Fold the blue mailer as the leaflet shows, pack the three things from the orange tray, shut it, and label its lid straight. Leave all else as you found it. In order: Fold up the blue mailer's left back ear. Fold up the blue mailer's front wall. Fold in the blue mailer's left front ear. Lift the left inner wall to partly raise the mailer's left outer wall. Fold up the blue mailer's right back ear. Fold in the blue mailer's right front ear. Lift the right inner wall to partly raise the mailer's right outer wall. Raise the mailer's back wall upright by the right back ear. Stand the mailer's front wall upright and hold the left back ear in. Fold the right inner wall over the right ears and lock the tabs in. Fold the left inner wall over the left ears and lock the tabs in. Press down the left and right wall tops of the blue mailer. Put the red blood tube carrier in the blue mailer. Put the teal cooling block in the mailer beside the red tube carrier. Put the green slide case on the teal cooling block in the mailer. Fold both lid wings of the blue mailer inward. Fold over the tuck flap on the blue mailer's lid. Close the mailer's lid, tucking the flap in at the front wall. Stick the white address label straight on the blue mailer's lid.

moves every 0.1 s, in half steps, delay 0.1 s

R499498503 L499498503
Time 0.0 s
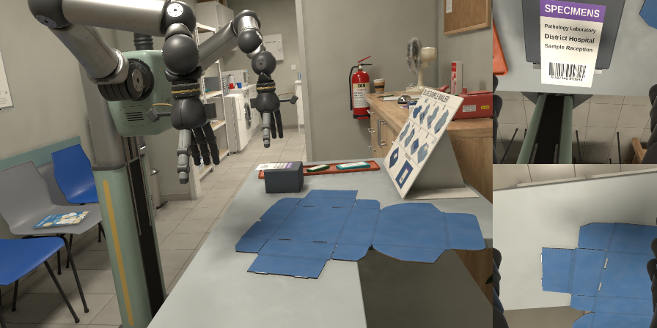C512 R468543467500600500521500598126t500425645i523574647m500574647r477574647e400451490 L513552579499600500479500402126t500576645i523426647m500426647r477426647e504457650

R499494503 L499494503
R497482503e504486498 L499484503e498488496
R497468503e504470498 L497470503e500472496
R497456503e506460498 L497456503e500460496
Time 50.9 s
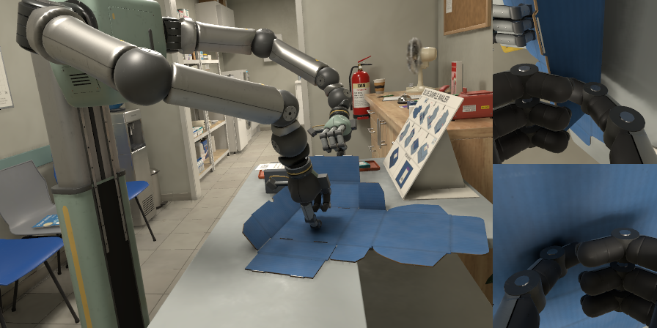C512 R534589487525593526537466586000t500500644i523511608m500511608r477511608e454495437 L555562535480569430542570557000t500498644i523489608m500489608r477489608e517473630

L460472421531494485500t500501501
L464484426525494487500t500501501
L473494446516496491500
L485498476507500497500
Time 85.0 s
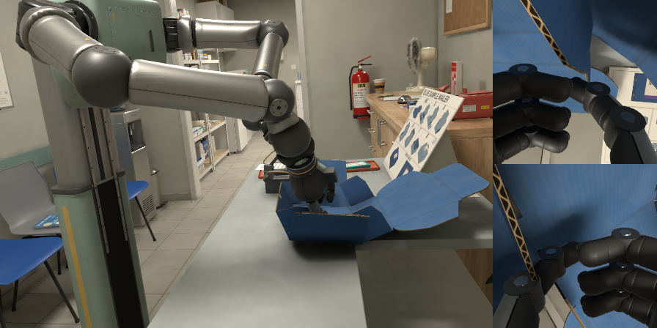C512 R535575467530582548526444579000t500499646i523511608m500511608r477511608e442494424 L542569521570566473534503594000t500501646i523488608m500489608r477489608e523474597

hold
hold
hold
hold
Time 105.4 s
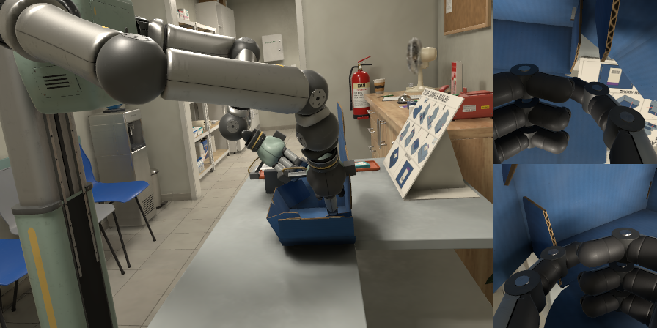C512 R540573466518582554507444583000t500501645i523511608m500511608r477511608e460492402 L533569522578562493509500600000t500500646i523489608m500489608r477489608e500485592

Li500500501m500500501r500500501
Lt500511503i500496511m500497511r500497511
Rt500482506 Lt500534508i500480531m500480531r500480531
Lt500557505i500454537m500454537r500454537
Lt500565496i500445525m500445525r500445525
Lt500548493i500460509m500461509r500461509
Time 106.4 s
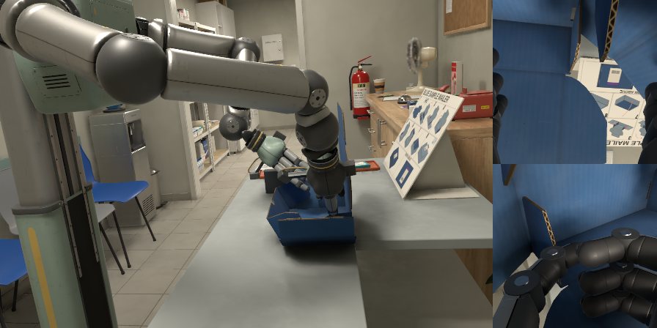C512 R540573466518582554507444583000t500500645i523511608m500511608r477511608e460492402 L533569522578562493509500600126t500574646i523430648m500429648r477430647e500484592

Lt500499499i500511503m500511503r500512503
Lt500484505i500519505m500519505r500519505
Lt500482505i500519504m500519504r500519504
Rt500483505 Lt500483505i500519503m500519503r500519503
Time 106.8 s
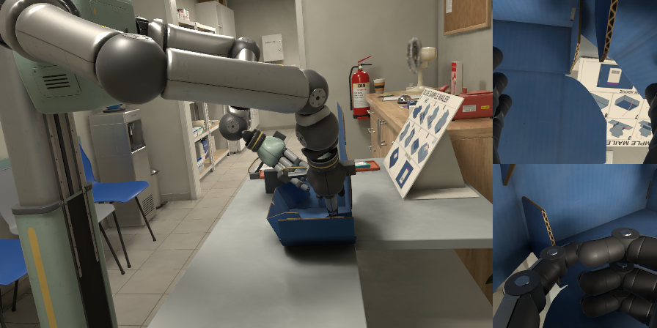C512 R540572466518582554507444583000t500499646i523511608m500511608r477511608e460492402 L533569522578562493509500600116t500571646i523436649m500437649r477437649e500484592

Lt500489502i500515501m500515501r500515501
Lt500492501i500512500m500512500r500512500
Lt500493500i500509499m500508499r500508499
Rt500483506 Lt500492499i500507498m500507498r500507498
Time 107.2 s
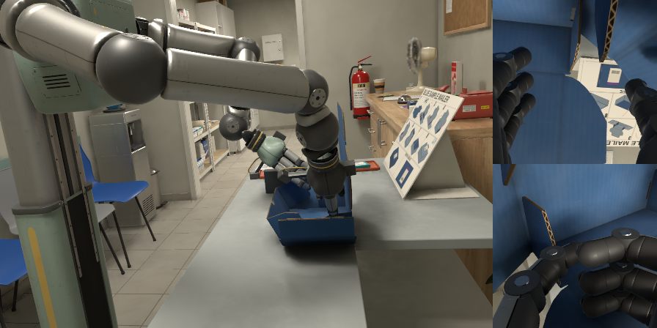C512 R540572466518582554507444583000t500500645i523511608m500511608r477511608e460492402 L533569522578562493509500600080t500554651i523457652m500457652r477457652e500484592

Lt500490499i500506498m500506498r500506498
Lt500489498i500506498m500506498r500506498
Lt500488498i500506498m500506498r500506498
Lt500488497i500506498m500506498r500506498
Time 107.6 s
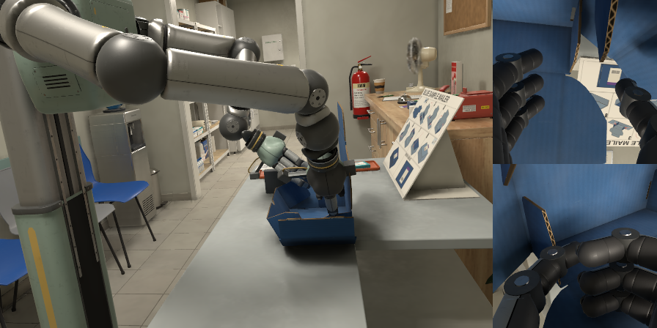C512 R540572466518582554507444583000t500500645i523511608m500511608r477511608e460492402 L533569522578562493509500600061t500544650i523465650m500465650r477466649e500484592

L500502500t500509496i500508498m500508498r500507498
L504520498t500509496i500509498m500509498r500509498
L507538497t500505497
L509544496t500496499i500506500m500506500r500506500
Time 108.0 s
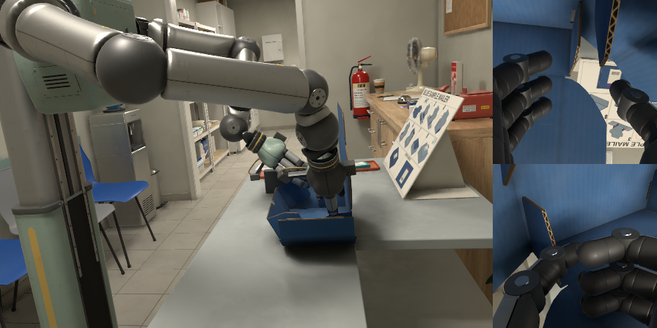C512 R540572466518582554507444583000t500500645i523511608m500511608r477511608e460492402 L534571522578562493509500600051t500543646i523474647m500474647r477474647e500484590

L514544496t500491500i500505500m500505500r500504500
L518534497498500501500t500489500r500503500
L523524497t500488500
Rt500484505 L524516496t500488500e504488474
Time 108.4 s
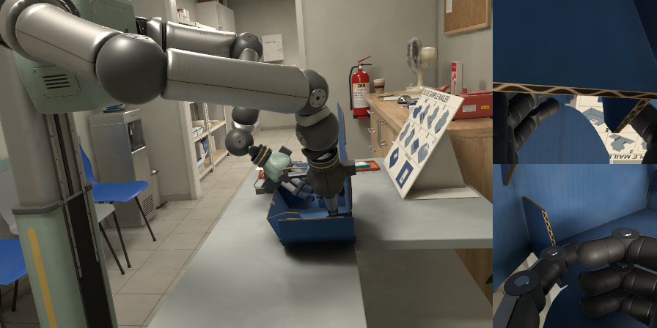C512 R540572466518582554507444583000t500500645i523511608m500511608r477511608e460492402 L537580521579561493509500600037t500536645i523481647m500481647r477480647e502481582

L524512496500500500500t500487500e503492477
L524508496t500496499i500502500m500502500r500502500e501494482
L523506497t500489496i500507498m500507498r500507498e503492486
L514504498t500497500i500499500m500499500r500500501
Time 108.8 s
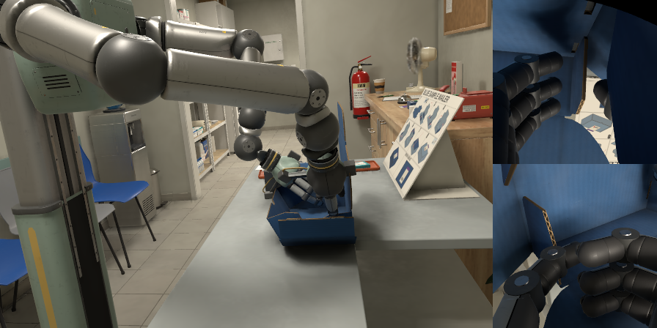C512 R540573466518582554507444583000t500500645i523511608m500511608r477511608e460492402 L542583520579562493509500600026t500525645i523481647m500481647r477481647e503480579

Rt500484506 Lt500496500i500500499m500500499r500501500
L504506500t500491498i500503499m500503499r500503499
Lt500500501i500498501m500498501r500498500
Lm500497501
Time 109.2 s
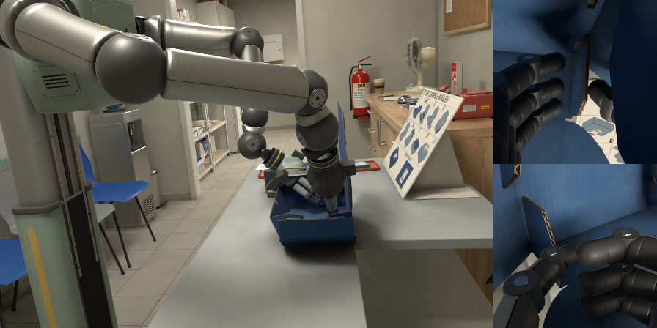C512 R540572466518582554507444583000t500500645i523511608m500511608r477511608e460492402 L544583519577563493509501600018t500519644i523484645m500484646r477484646e503478579

Rt500485506 Lt500502502i500499501m500499501r500500501
Lt500497500i500504500m500504500r500504500
Lt500495500i500505500r500505500
Rt500485505 L503504501t500495500i500505500m500505500r500505500
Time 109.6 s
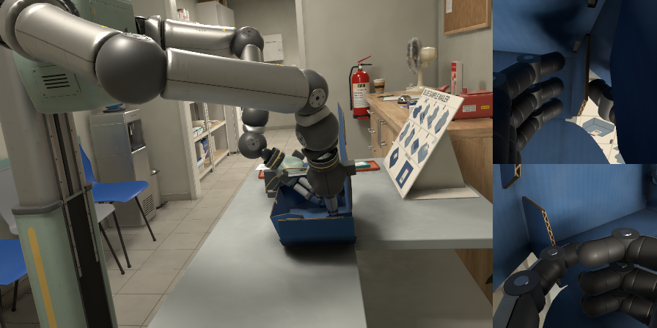C512 R540572466518582554507444583000t500500645i523511608m500511608r477511608e460492402 L544583519577563492509501600016t500518645i523484647m500484646r477485647e503478579

Lt500495500i500505500m500505500r500505500
Lt500495500i500505500m500505500r500505500
Rt500485505 Lt500501500i500505500m500505500r500505500
Lt500501500i500505500m500505500r500505500
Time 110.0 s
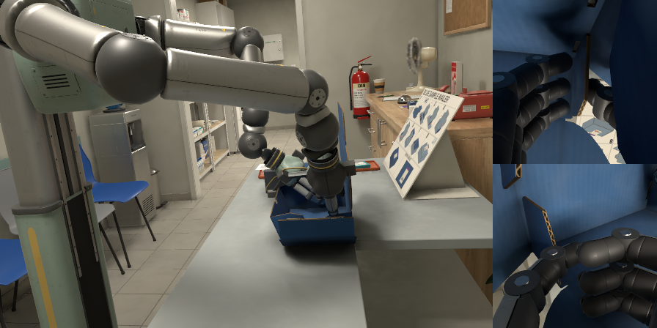C512 R540573466518582554507444583000t500500645i523511608m500511608r477511608e460492402 L544583519577563493509501600007t500514645i523489647m500489647r477490647e503478579

Li500505500m500505500r500505500
Rt500486505 Lt500495498i500501499m500501499r500501499
Lt500484494i500506497m500505497r500506497
Lt500474487i500511494m500510494r500511494
